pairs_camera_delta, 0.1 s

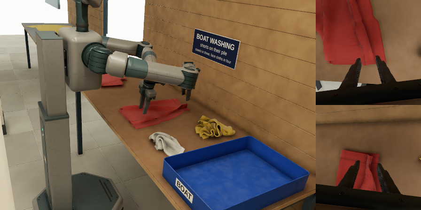R 190 -61 1934, 1 66 75, 43 67 -60, 51. L -91 26 1694, -22 79 57, 45 60 -66, 43. Base. Camera 1611, 8 -91 -40

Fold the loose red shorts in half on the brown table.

R: position x=+0 y=-1 z=+12 rotation rx=-6.2 ry=-0.2 rz=-2.1 | L: position x=-12 y=+0 z=+14 rotation rx=-3.5 ry=+0.9 rz=-2.7 | base forward=+0 left=+0 turn_left=+0.0
